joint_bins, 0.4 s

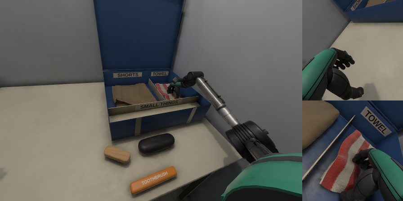R joints 51 54 -13 72 53 -67 0, 635 -515 28, 0 0 -100, 99 -12 0, 82, tips 15 0 124, 20 95 124, 4 98 124, -12 91 121, -27 91 109. L joints 32 41 4 129 62 -92 -2, 492 227 134, 11 -6 -99, -82 56 -13, 62, tips 15 -8 124, 21 -85 126, 4 -86 125, -13 -86 122, -28 -88 109. Torso joints 144. Base. Head -30 24. Camera 196 -46 434, 66 -46 -60, -48 -87 13

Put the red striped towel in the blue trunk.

128 128 128 128 128 128 128 158 129 132 128 128 123 128 128 124 129 128 125 128 128 126 128 128 128 128 128 128 128 128 166 128 128 128 128 128 128 128 128 128 128 128 128 128 128 128 128 128 128 128 128 128
